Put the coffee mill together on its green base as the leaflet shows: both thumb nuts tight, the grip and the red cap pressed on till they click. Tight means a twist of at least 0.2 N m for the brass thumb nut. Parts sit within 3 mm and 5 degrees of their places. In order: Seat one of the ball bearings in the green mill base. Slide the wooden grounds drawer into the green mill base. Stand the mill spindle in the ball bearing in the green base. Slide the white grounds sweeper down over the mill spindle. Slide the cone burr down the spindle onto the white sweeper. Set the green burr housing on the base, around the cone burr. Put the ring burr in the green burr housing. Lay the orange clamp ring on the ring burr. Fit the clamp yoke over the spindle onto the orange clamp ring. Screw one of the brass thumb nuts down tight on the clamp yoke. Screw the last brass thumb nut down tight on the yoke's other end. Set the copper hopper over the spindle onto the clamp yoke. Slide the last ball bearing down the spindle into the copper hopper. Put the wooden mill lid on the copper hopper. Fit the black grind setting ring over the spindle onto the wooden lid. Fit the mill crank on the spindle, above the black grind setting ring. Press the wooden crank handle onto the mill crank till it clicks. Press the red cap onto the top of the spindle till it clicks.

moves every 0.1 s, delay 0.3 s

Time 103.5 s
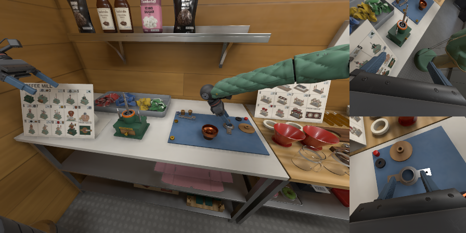C535 R582606394564574481472500404064e630508326 L371544361569572505523484404110e309552243

hold
R503504498
R505509497
R508515496
R509516496
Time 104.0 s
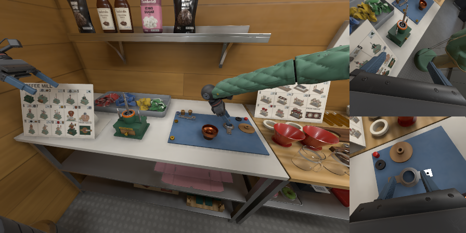C535 R583607394564574481471500404064e630508326 L371544361569572505523484404110e309552243

R507513497
R505507498
hold
R501500498
R500499499500500500472
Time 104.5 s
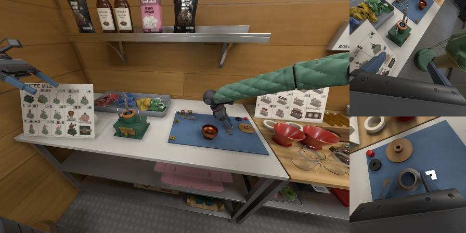C535 R586614393564574481471500404064e632512327 L371544361569572505523484404110e309552243

R501499499
hold
hold
hold
hold
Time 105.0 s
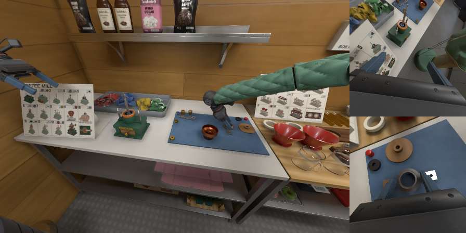C535 R587614392564574480471500404048e632512327 L371544361569572505523484404110e309552243

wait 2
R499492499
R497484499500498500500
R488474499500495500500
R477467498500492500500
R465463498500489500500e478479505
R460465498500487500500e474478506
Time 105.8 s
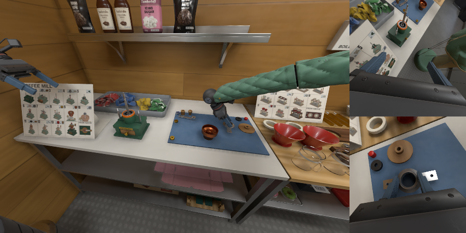C535 R584609392565574483474500403048e632509325 L371544361569572505523484404110e309552243

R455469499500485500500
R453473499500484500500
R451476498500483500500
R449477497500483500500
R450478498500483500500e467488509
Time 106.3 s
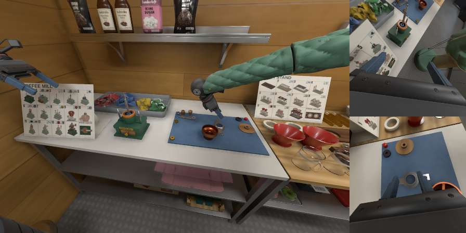C535 R560591392567574501502500400036e621498327 L371545361569572505523484404110e309552243

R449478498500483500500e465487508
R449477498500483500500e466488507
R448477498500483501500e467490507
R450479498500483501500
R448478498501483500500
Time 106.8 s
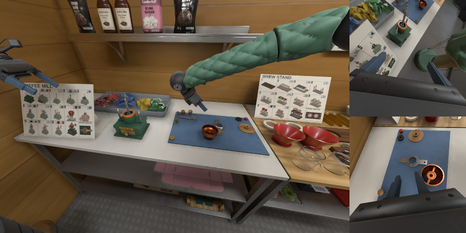C535 R535580391564574520531500405036e605489329 L371544361569572505523484404110e309552243

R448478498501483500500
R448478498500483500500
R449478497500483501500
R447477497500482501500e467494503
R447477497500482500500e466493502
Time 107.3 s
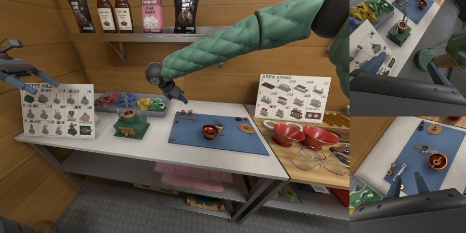C535 R504568390553574541561500421036e590484331 L371545361569572505523484404110e310552244

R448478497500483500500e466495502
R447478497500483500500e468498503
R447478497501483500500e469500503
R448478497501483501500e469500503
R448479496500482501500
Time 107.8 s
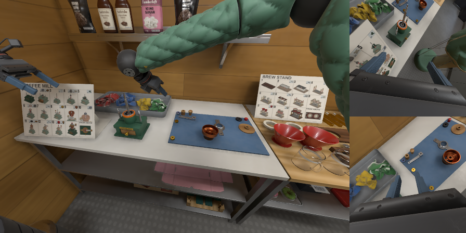C535 R478558389540574554581499441036e575479330 L371545361569572505523484404110e310552244

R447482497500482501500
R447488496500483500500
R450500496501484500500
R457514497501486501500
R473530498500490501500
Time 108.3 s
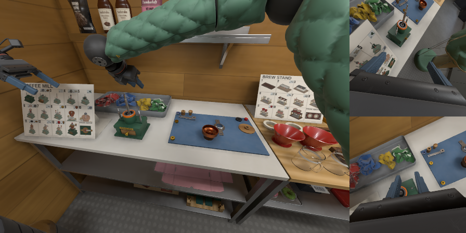C535 R450549387520575563595499470036e560479331 L372545361569572505523484404110e310552244

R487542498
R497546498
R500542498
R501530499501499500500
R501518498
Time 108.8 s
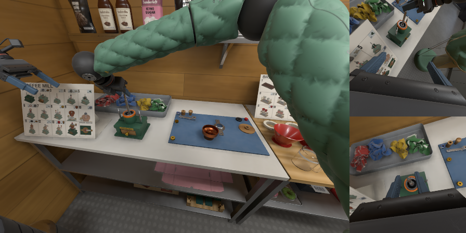C535 R436566386511574566599500484036e552488336 L372545361569572505523484404110e310552244

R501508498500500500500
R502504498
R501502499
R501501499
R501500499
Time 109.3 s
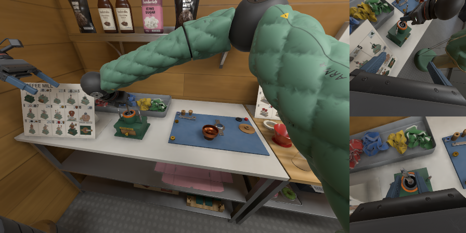C535 R437577386511574566599500485036e550493338 L372545361569572505523484404110e310552244

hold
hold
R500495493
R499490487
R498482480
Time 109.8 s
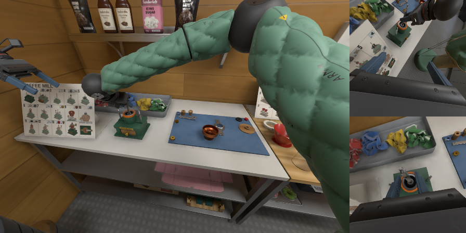C535 R437577386511574566599500485036e550493338 L372545361569572505523484404110e310552244

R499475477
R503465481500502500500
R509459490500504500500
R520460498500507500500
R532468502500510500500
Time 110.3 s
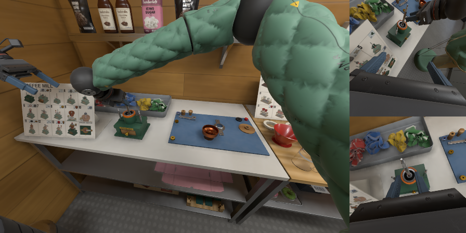C535 R436567377511574566599500484036e551486335 L372545361569572505523484404110e310552244

R543485505500513500500e518492495
R550503505500516500500e519498499
R554514505500517500500e519503502
R553518505500517500500
R554519505500518500500
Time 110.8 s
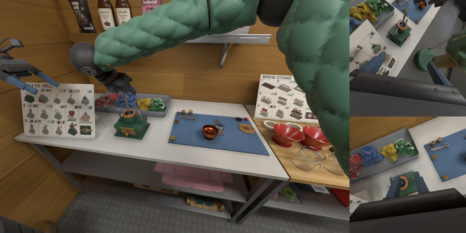C535 R454556379524574563593500464036e562479331 L372544361569572505523484404110e310552244

R554518505500518500528
R553519504500517499500
R554519504500517499500
R554519504500518500500
R554519504500518500500
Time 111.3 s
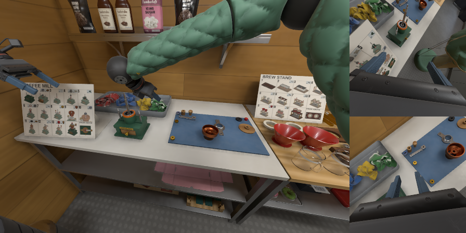C535 R482566382542574552578500437060e576482332 L372545361569572505523484404110e310552244

R553519504500517500500e521512503
R553519504500517500500e522512502
R552518503500517500500e522514502
R551518503500517500500e522515503
R551518504500517500500e522515502
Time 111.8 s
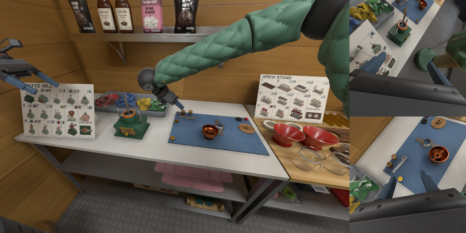C535 R510578386556574536554501416064e591486332 L371544361569572505523484404110e309552244

R552519504500517500500
R552519503500517500500
R551518503500517500500
R550519503500517500500
R550521503500517500500
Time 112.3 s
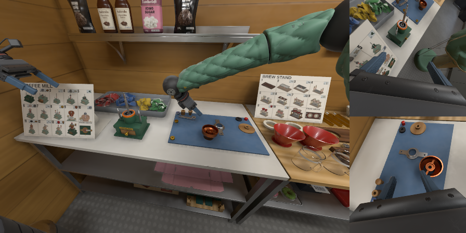C535 R538588389565574517525501403064e607493331 L371544361569572505523484404110e309552244

R546523503500515500500e517519501
R541527502500513500500
R528522502500509500500
R517515501500506500500
R508509499
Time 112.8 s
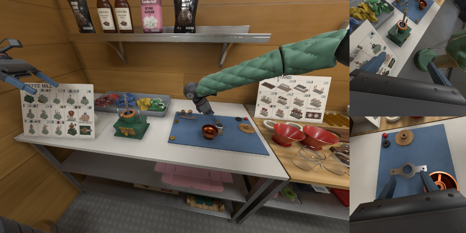C535 R562601391567574497496500400064e620502330 L371544361569572505523484404110e309552243

R504504499
hold
hold
hold
R503503499500501500500
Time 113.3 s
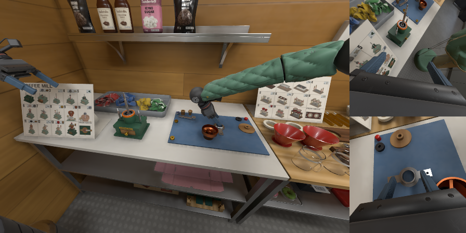C535 R567606392567574494490500400064e622506330 L371544361569572505523484404110e309552243

R506509498
R509515498
R510517498
R508512498
R505506498
hold
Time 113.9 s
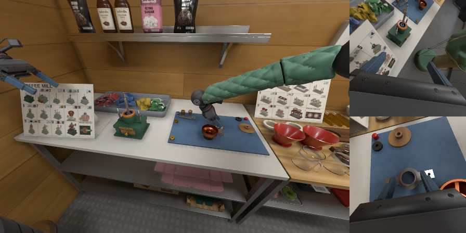C535 R570612391567574493489500401064e624509331 L371544361569572505523484404110e309552243

R501500499
R501499499500500500472
hold
hold
hold
hold
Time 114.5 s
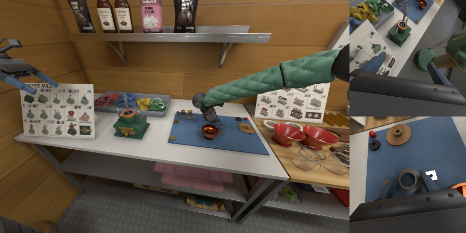C535 R571614391567574493489500401064e624510331 L371544361569572505523484404110e309552243

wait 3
R500493499
R500487499
R501484499
R501485499
R500490499
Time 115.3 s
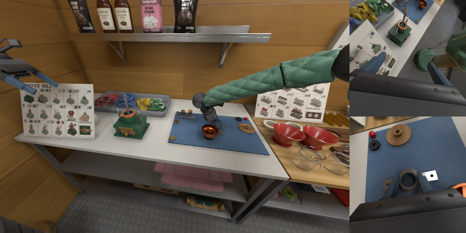C535 R571613391567574493490500401048e624509330 L371544361569572505523484404110e309552243

R500496499
hold
hold
R500492499
R500484499e494492500
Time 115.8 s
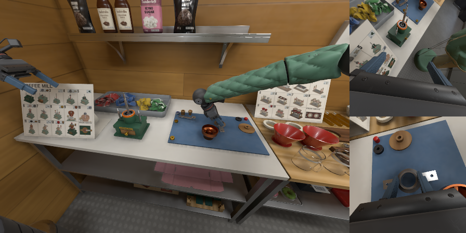C535 R571608391567574493489500401048e625507329 L371544361569572505523484404110e309552243

R497473499501499500500
R492465498501497500500
R479465498500493500500
R466469499500489500500
R456473499500485499500
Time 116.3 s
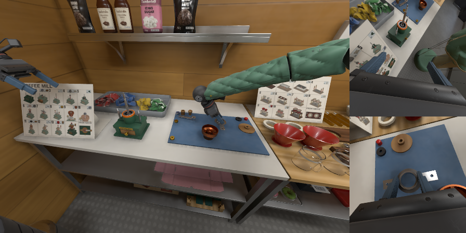C535 R570600391567574494491501400048e624501326 L371544361569572505523484404110e309552243

R452476499500484499500e467486509
R450478498500483500500e466487509
R450477498500483501500e467488508
R449476498500483501500
R448477498500483500500
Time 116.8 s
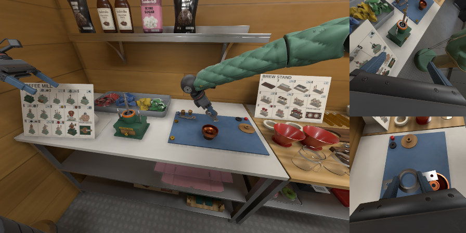C535 R546585391566574512518500402048e612492328 L371544361569572505523484404110e309552243

R449478498500483500500
R448477498500483500500
R448476498500483500500
R448477498500483500500e466491504
R448477498500483501500e466492503
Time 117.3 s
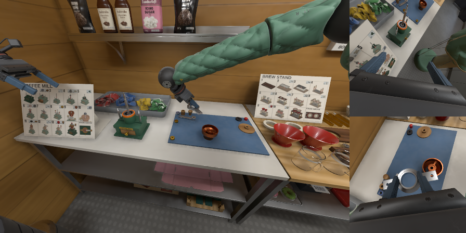C535 R521575390560574530545500411048e596485330 L371544361569572505523484404110e309552244

R447477498501482501500
R448477498501482500500
R448477497500483500500
R446476497500483500500
R448477497500483500500
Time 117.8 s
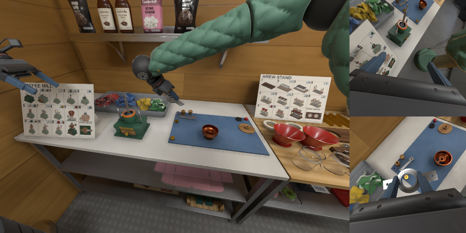C535 R493563389548574547571500429048e581480330 L371544361569572505523484404110e310552244

R447477497500483500500
R448479497501483501500e468500502
R446482497501482501500e467502502
R446489496500482500500e467507505
R449503496500483500500e467513508
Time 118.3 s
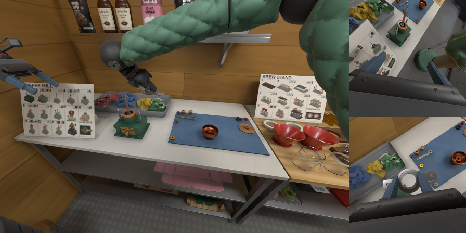C535 R462551388529574560590500457048e566478330 L372544361569572505523484404110e310552244

R458516497501486501500
R473531498501491501500
R488542498500495501500
R498547498
R500544498
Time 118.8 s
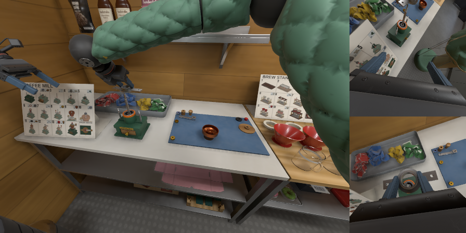C535 R438553386512574566598500482048e553482332 L372545361569572505523484404110e310552244

R501530499
R501517498
R501508498
R501504498
R501502499
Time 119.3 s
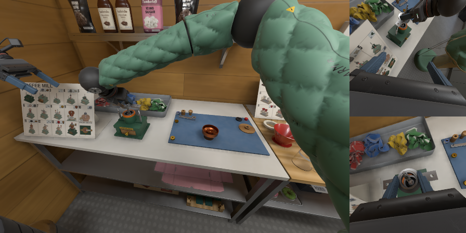C535 R437574386510574566599500485048e550491337 L372544361569572505523484404110e310552244

R501501499
hold
hold
hold
hold
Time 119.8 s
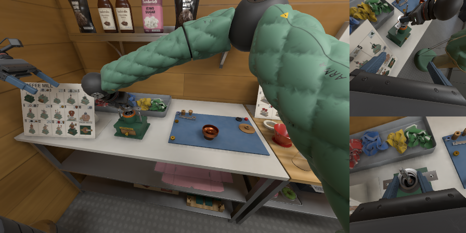C535 R437577386510574566599500484048e550492338 L372544361569572505523484404110e310552244

R501500499
R501501499
R501503499
R501504498
R501504498
R501503499
hold
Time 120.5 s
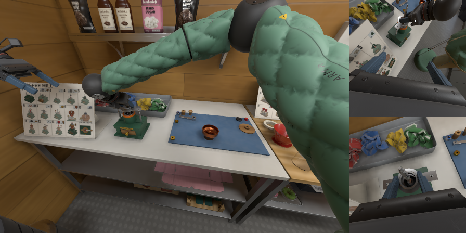C535 R437579386510574566599500484048e550493338 L372544361569572505523484404110e310552244

hold
hold
R501500499
R501502499
R501505498
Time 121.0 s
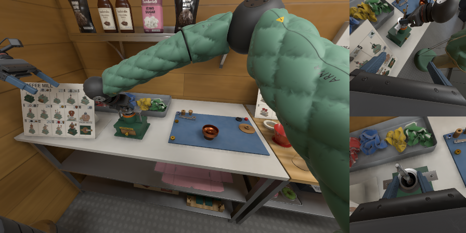C535 R437580386510574566599500484048e549494338 L372544361569572505523484404110e310552244

R500507498
R500506499
R501503499
R501500499
R501499499500500500500
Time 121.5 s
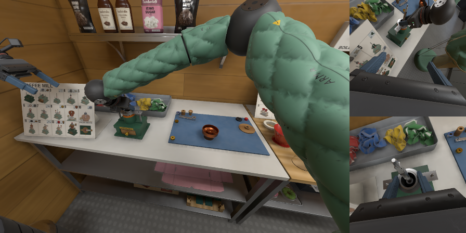C535 R437584386510574566599500484048e549495339 L372544361569572505523484404110e310552244

hold
hold
R500499499
R499499499500500500516
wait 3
R501497498
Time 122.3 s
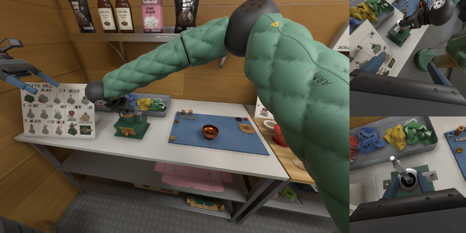C535 R436584386511574566599500485063e548496339 L372544361569572505523484404110e310552244

R501494493
R500490487
R499482480
R499475477
R504464479498499500500
